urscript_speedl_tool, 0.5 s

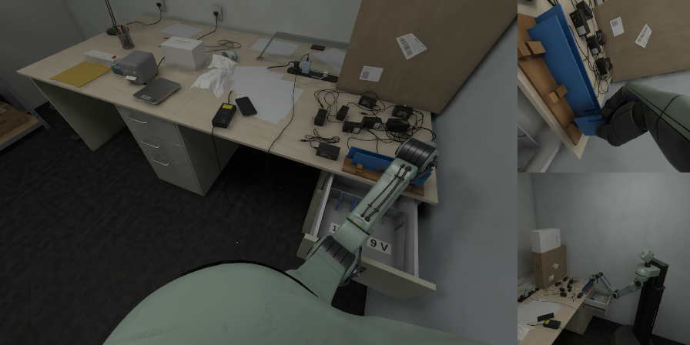R 559 587 464, 59 79 -13, 33 -9 94, 0, tips 19 46 148, 31 63 150, 8 65 149, -13 49 71. Base. Head -18 52. Camera 858, 0 79 62, 100 0 0

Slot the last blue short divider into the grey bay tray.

speedl(in_tool([0.007, -0.086, -0.011, -0.18, 0.00, -0.26]), a=5)
rq_move(255)
set_thumb([0.000, 0.000, 0.000])
set_index([0.000, 0.000, 0.000])
set_middle([0.000, 0.000, 0.000])
set_ring([0.000, 0.005, -0.005])
set_base([0.000, 0.000, 0.000])
set_head([0.00, 0.00])
